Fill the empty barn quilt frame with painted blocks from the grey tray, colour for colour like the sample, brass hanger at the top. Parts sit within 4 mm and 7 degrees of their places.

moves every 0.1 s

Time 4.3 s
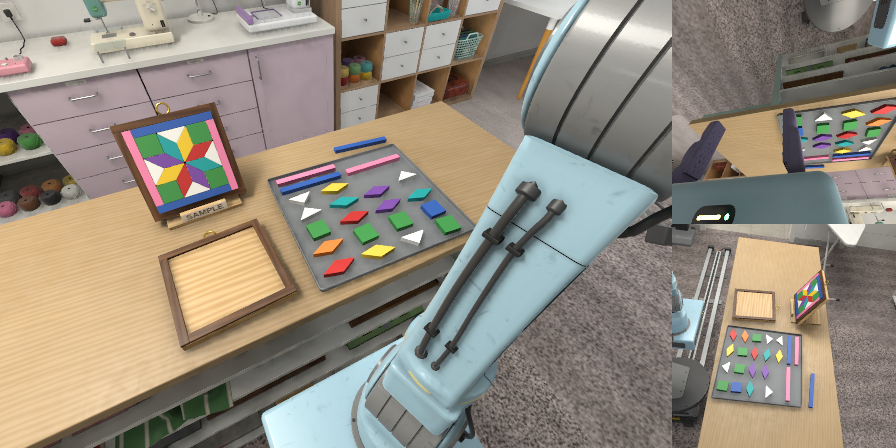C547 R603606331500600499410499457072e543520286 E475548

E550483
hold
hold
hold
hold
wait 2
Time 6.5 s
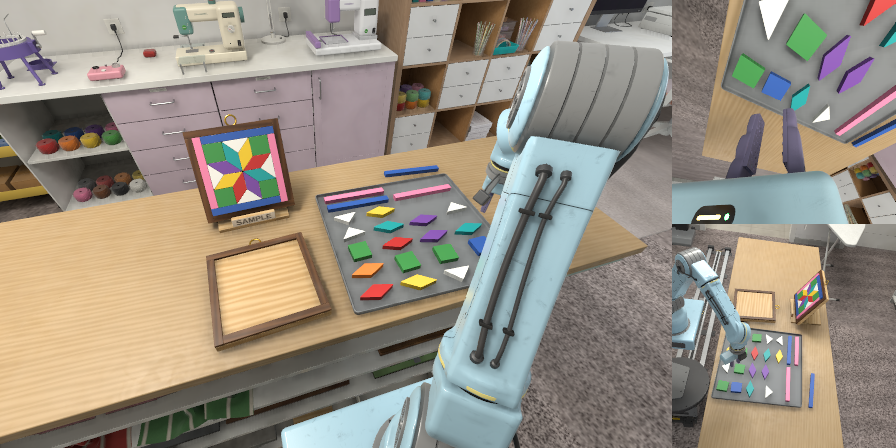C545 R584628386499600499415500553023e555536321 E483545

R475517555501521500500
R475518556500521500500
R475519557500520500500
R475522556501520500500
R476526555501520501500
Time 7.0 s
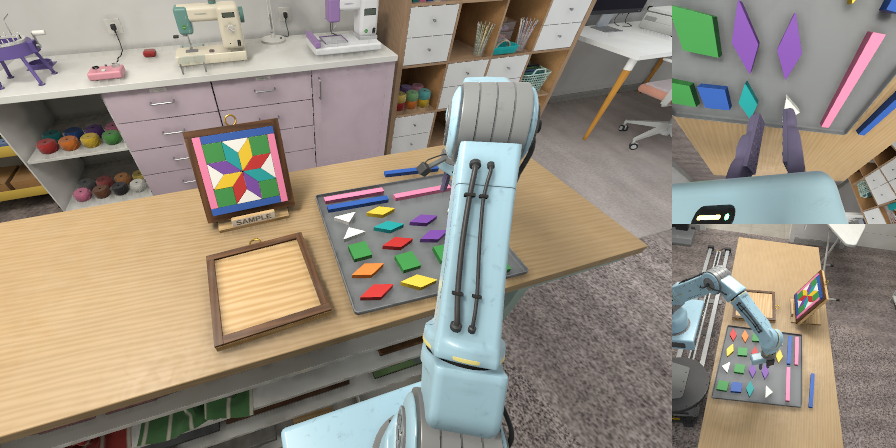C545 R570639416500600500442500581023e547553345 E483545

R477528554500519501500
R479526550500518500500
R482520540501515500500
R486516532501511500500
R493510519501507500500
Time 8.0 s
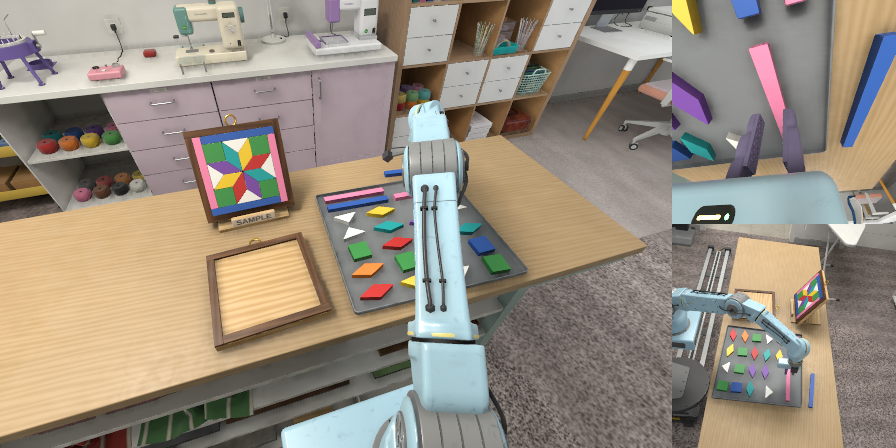C545 R558653443500600500472500596023e542584364 E483545

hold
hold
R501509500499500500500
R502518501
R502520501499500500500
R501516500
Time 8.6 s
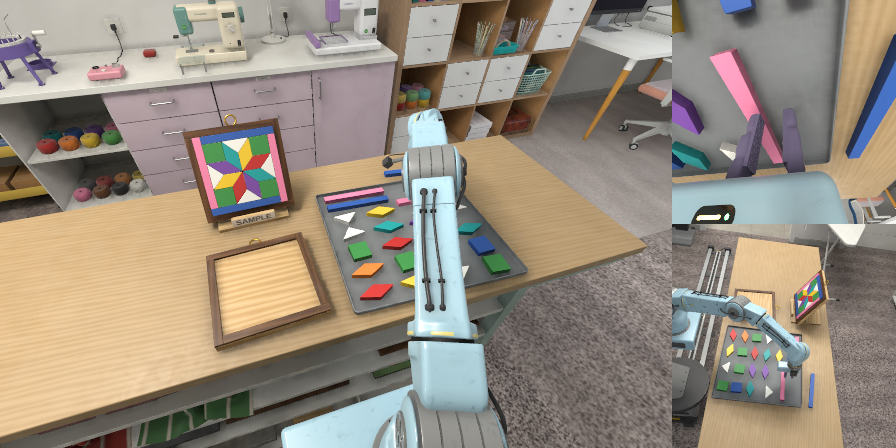C545 R559659443500600499472501596023e542587366 E483545

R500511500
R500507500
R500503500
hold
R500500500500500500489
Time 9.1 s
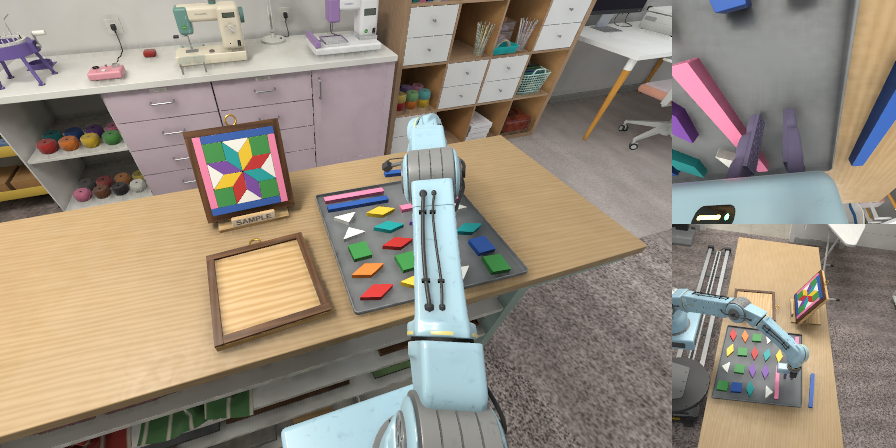C545 R559662443500600499472501596023e542589366 E483545

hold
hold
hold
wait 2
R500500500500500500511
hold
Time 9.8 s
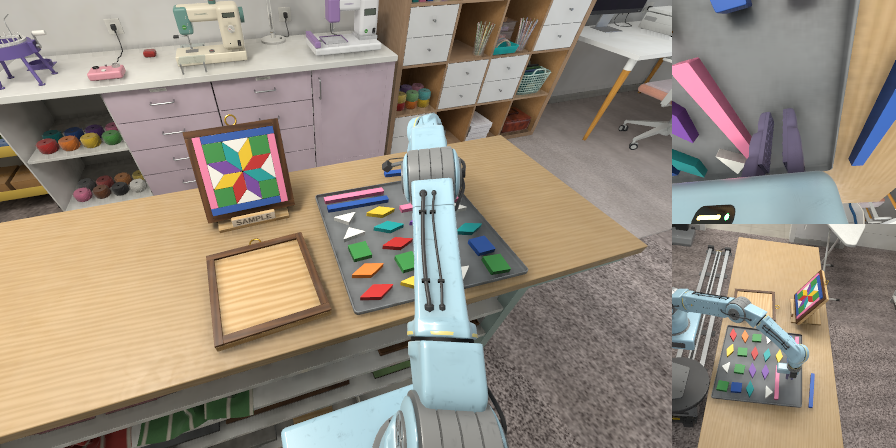C545 R559662443500600499472501596014e542589366 E483545

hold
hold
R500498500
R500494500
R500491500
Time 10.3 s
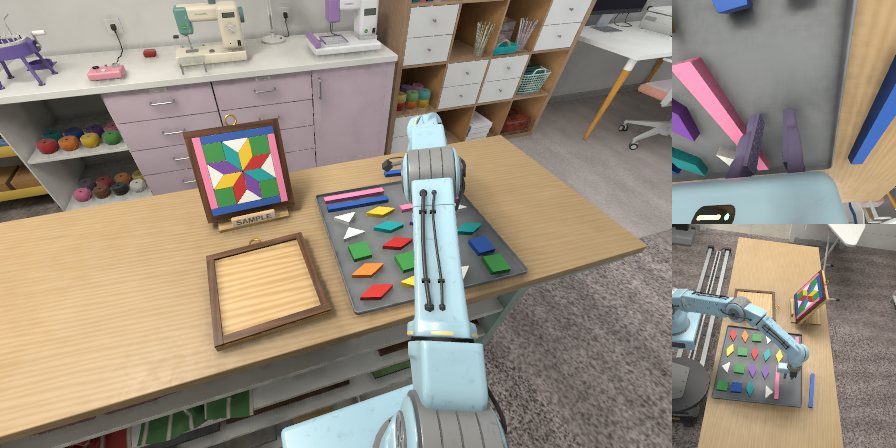C545 R559661443500600499472501596023e542588366 E483545

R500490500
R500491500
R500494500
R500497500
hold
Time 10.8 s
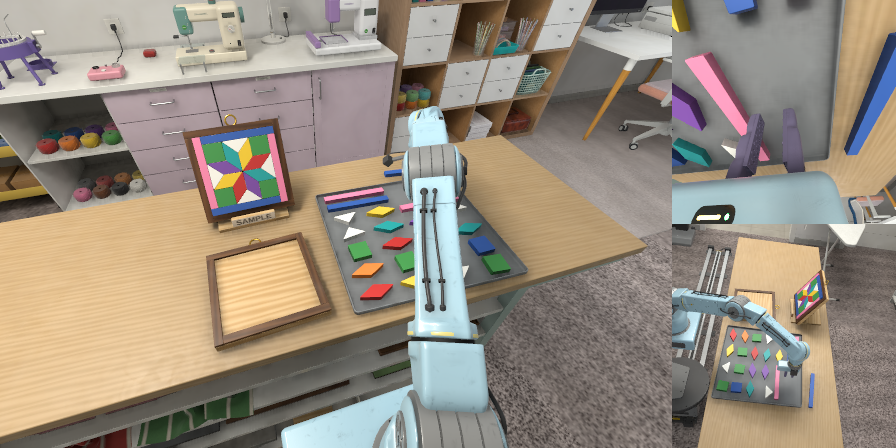C545 R559657443500600499472501596023e542587365 E483545

R500499500
hold
hold
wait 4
R502500493
R504500485
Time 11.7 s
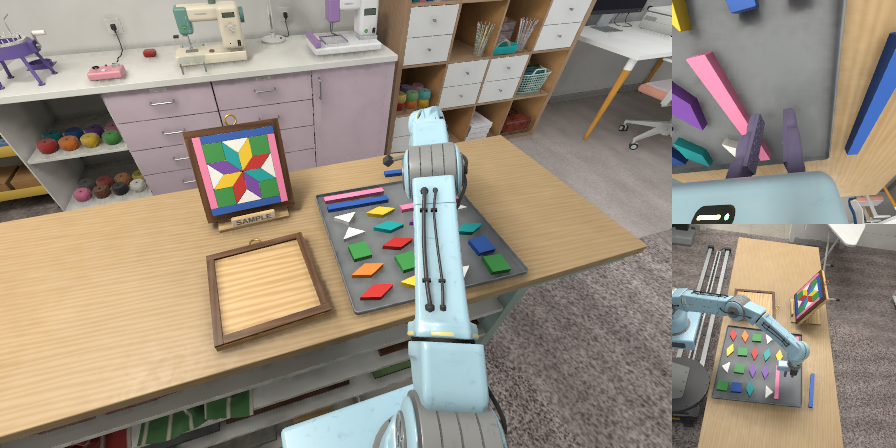C545 R559657442500600499472501596023e542585364 E483545

R506499475
R506500469
R505500475
R502500487
hold
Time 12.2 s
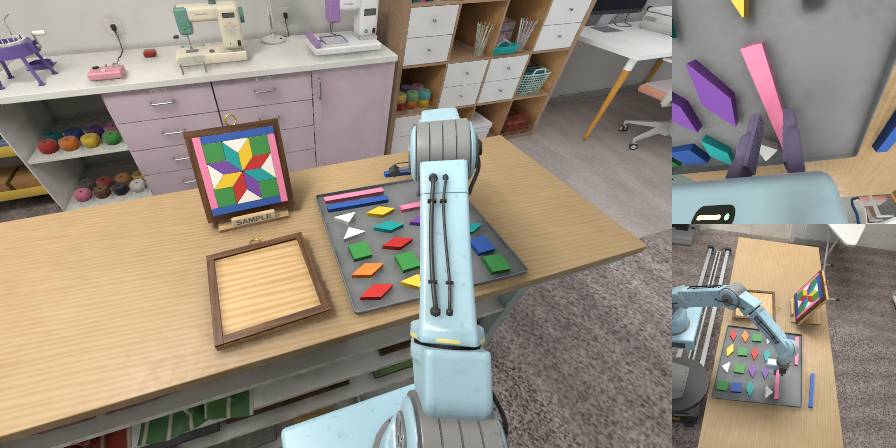C545 R562657430500600499472501596023e542571358 E483545

hold
R500500500
hold
hold
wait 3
R500505500
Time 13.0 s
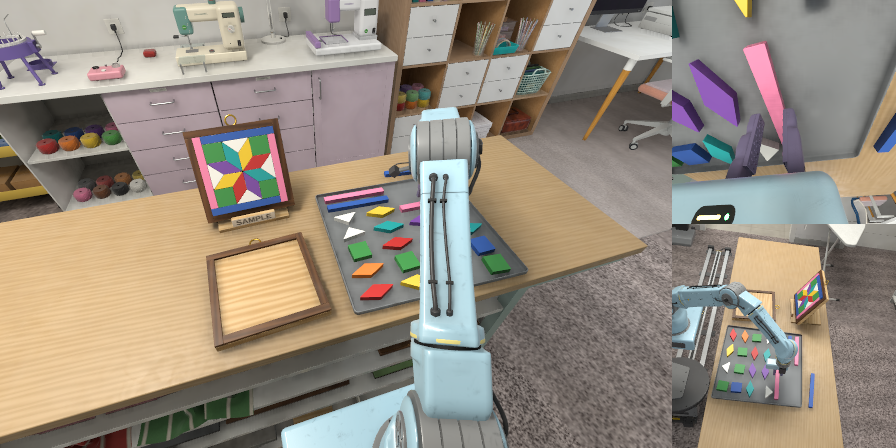C545 R562657430500600499472501596023e542571358 E483545

R500510500
R500511500
R500509500
R500506500
R500504500
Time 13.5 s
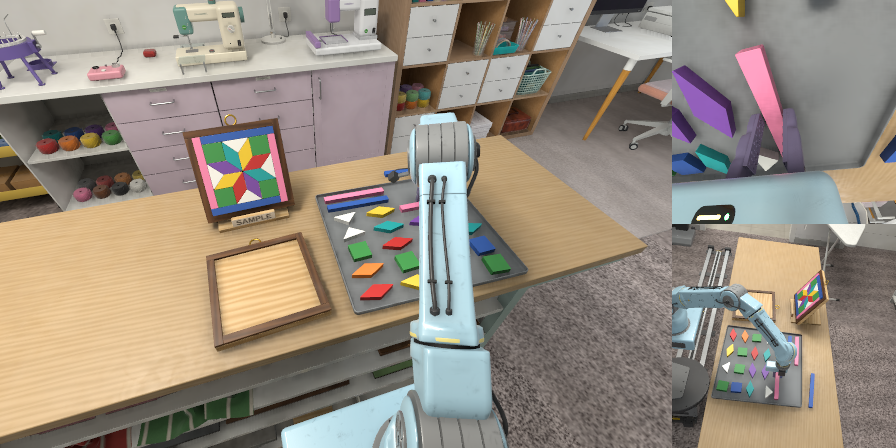C545 R562662430500600499472501596023e542573359 E483545

hold
R500501500
R500500500500500500489
R500500500
hold
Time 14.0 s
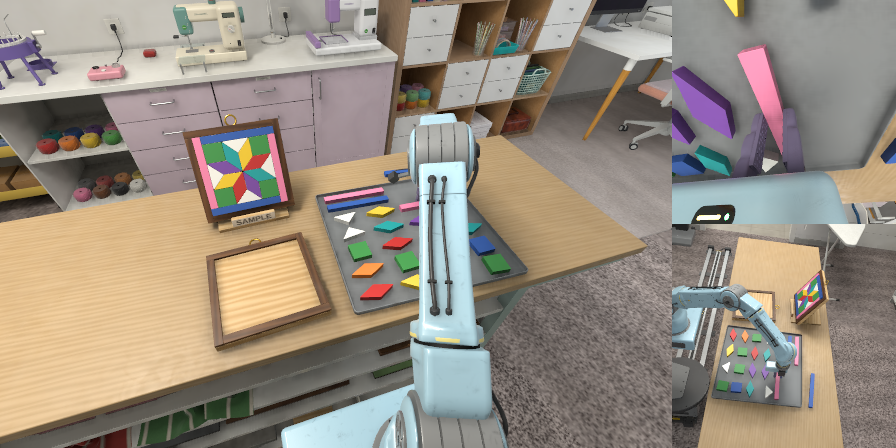C545 R562662430500600499472501596018e542574360 E483545

hold
hold
hold
R500492500500500500490
R499483499
R497473497500499500500
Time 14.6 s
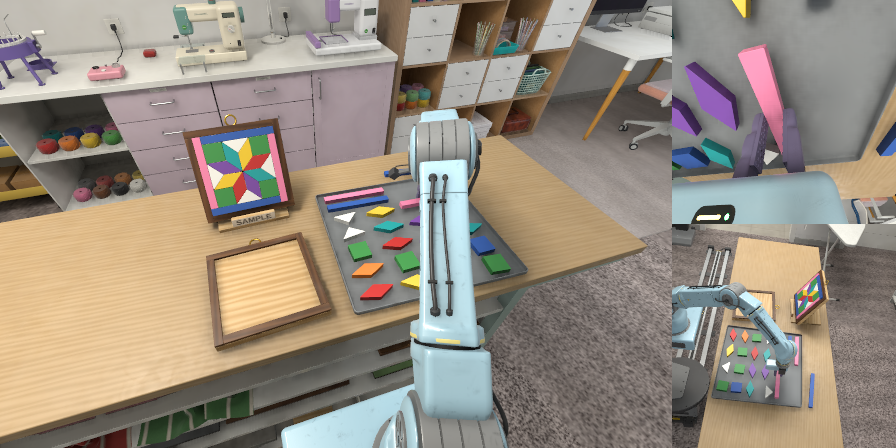C545 R561657429500600499472501596018e542572359 E483545

R492469494500497500500
R480471486500492500500
R468476479500488500500
R457485471500485500500e483467475
R452493467500482500500
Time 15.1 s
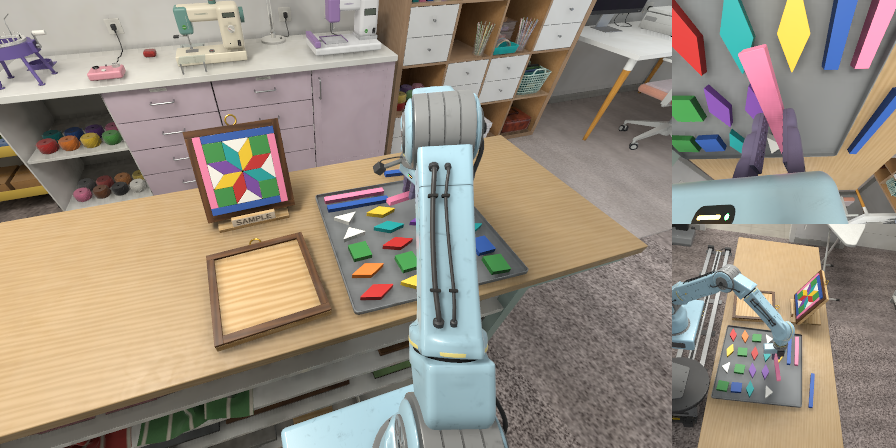C545 R548645420500600499456500590018e535557348 E483545

R450498465500481500500
R449499465499482500500
R449500466499482500500
R448500465500481500500
R449500465500481500500
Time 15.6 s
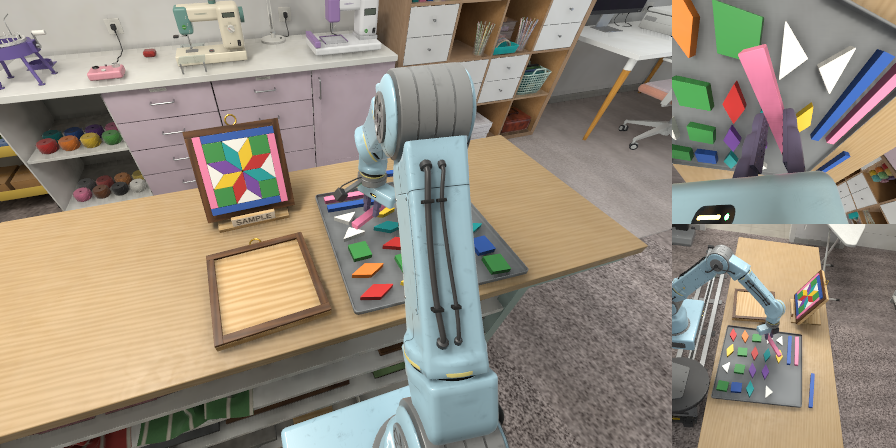C545 R518644399500600499425500566018e524544335 E483545

R450500466500481500500
R449500466500481500500
R449500465500482500500
R448500465500482500500
R449500465500481500500
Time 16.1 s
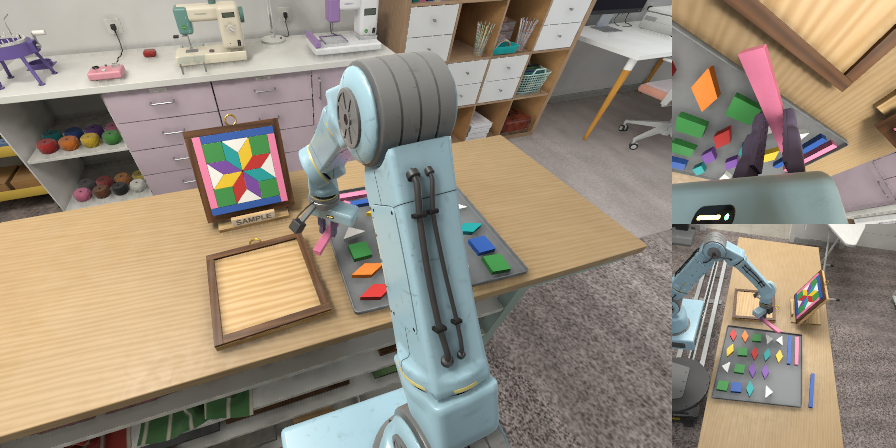C545 R490644379500600500406500535018e514538324 E483545

R449500465500481500500
R449499466500481500500
R448499465500481500500
R449500465500481500500
R450503465500482500500
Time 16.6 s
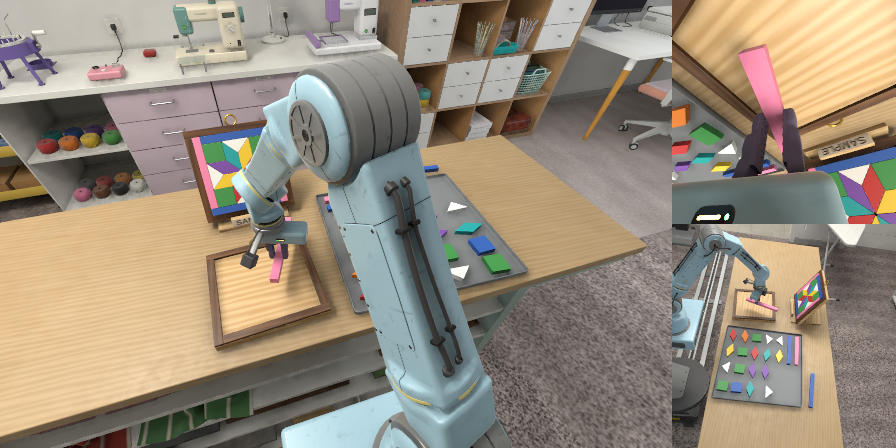C545 R462644360500600500400500499018e503537316 E483545

R448505465500481500500
R449507466500482501500
R454508469500483501500
R461509473500486500500
R472508481500490500500
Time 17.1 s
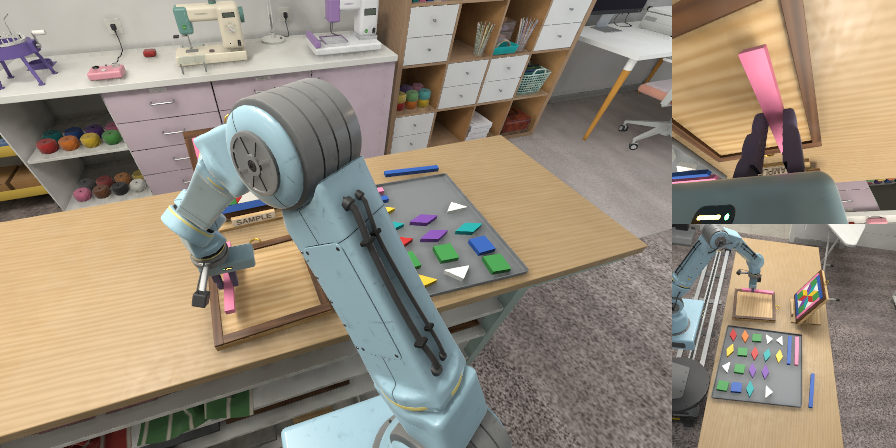C545 R438649343500600500405500469018e491541312 E483545

R484506489500494501500
R493504495
R498502498500499500500
hold
hold
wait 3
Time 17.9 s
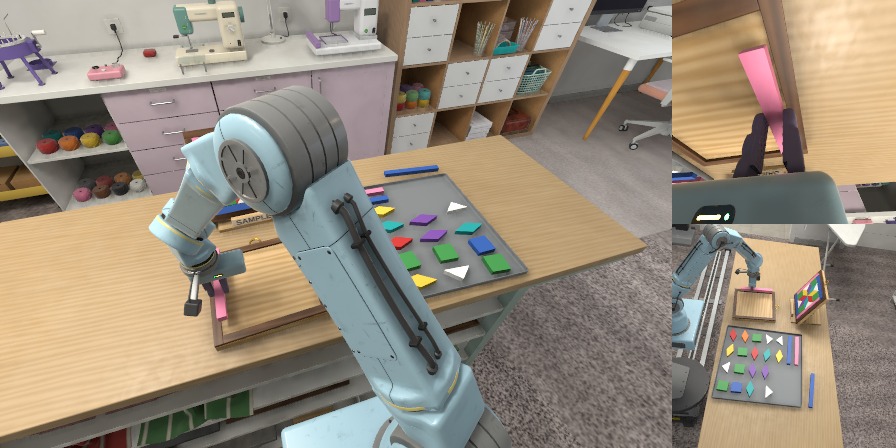C545 R435650341500600500406500465018e487542312 E483545

hold
R501503500500499499500
R502506500
R501507500499499499500
R501506500
R500505500
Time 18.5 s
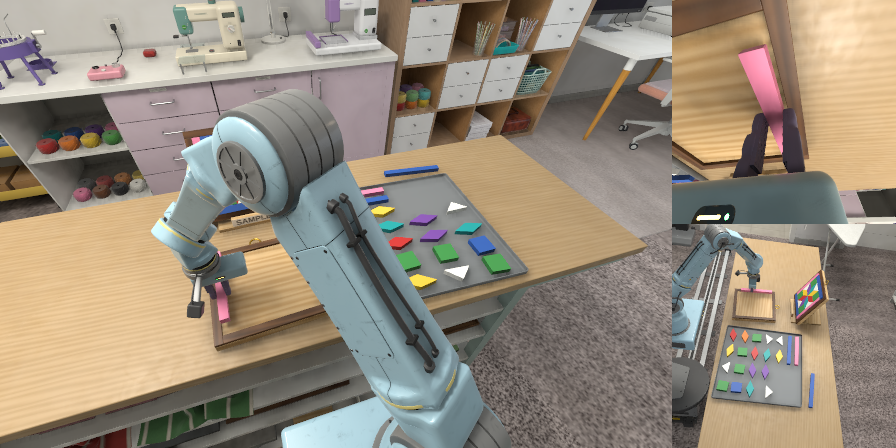C545 R436653341501600499407501464018e486544313 E483545

R500505500
R500505500
R500504500e500502504
R500504500e501501504
R500504501
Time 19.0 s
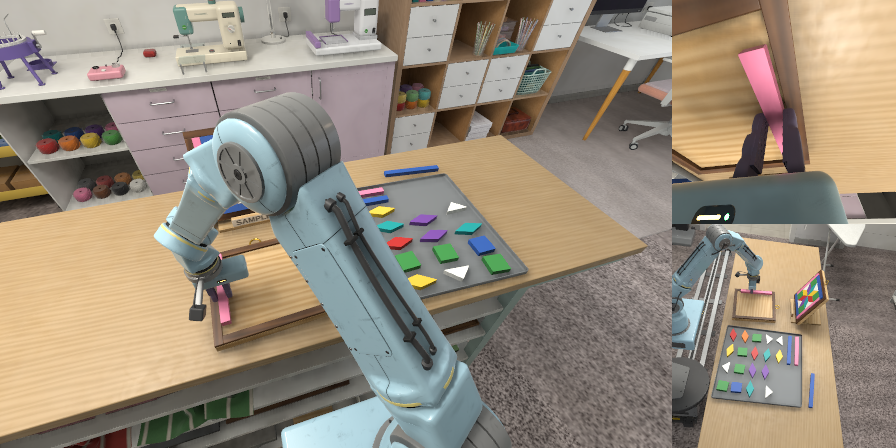C545 R436655341501600499407501464018e486545315 E483545

R498504500
R498504500
R499503500
hold
hold
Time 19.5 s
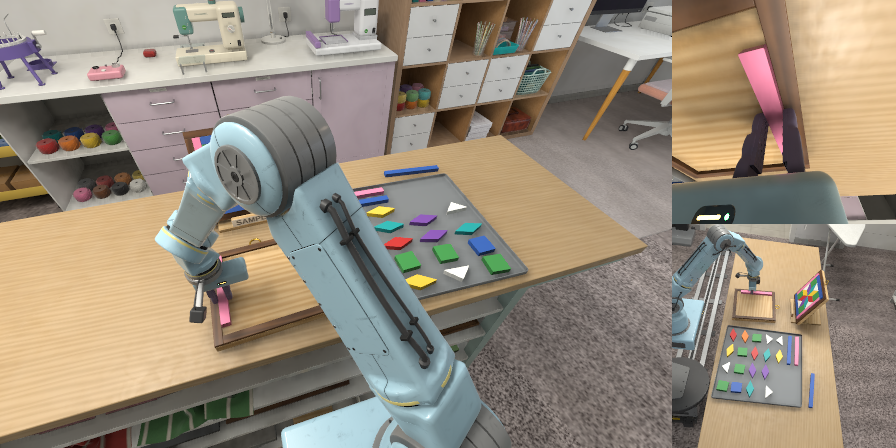C545 R435657341501600499407501464018e485546315 E483545

R500500500500500500510
R500500500500500500505
hold
hold
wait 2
R499494500
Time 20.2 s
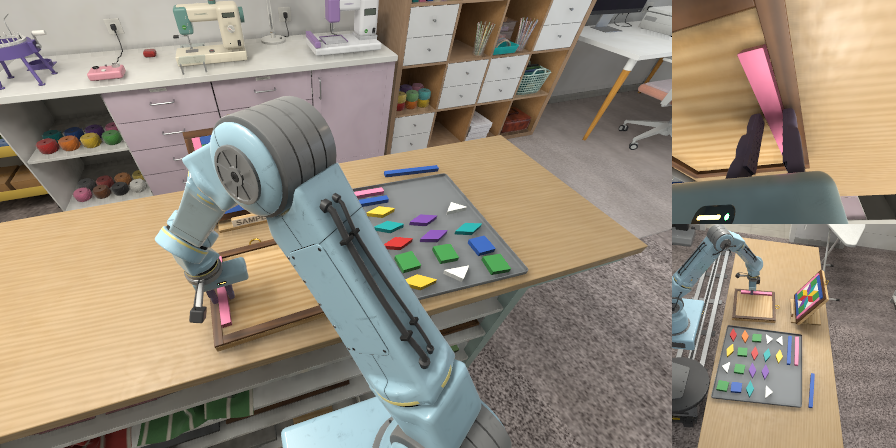C545 R435657341501600499407501464023e485546315 E483545

R499488500
R502485503500502500500
R507485508500504500500
R516486519500510500500
R525488530500516500500
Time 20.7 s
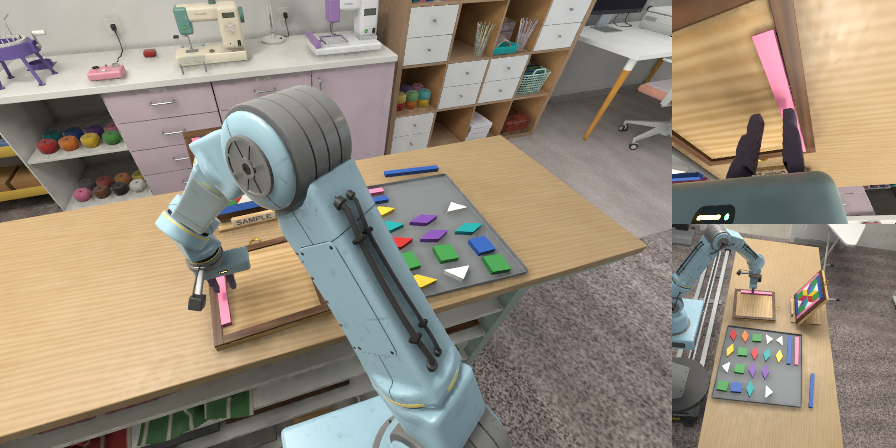C545 R438650345501600499404501471023e489542314 E483545

R533492540500522500500
R538497544500525500500
R540499546500526500500
R541500548500526500500
R541500548500526500500
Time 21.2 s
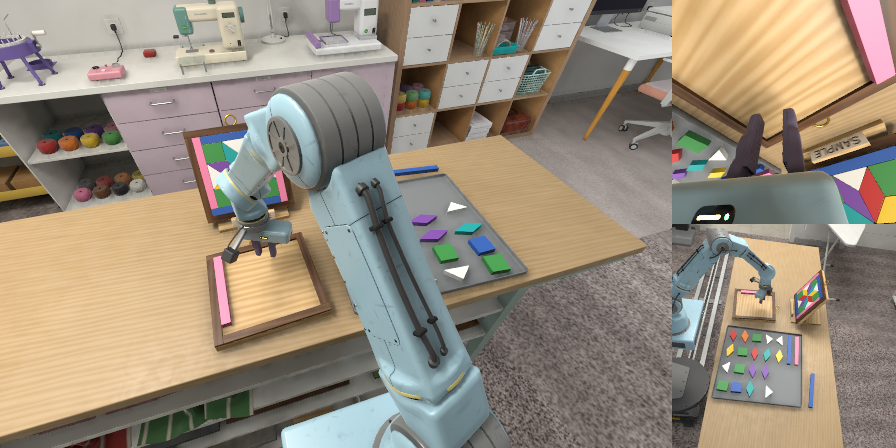C545 R456648367501600499401501512023e498543322 E483545

R540500547500526500500
R540500548500527500500
R540501548500526500500
R540500547501526500500
R541500547501526500500
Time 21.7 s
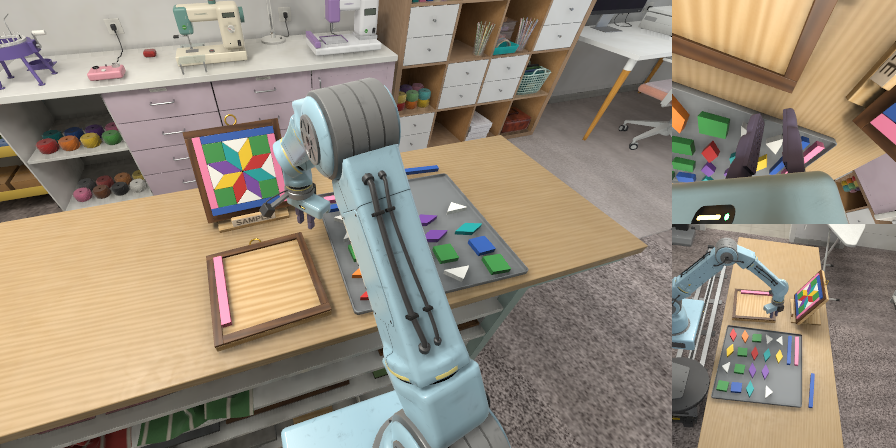C545 R480648396500600499422501562023e504549333 E483545

R540504547500526500500
R540508547500526500500
R539510546500525500500
R537512544500524500500
R529513535500519500500
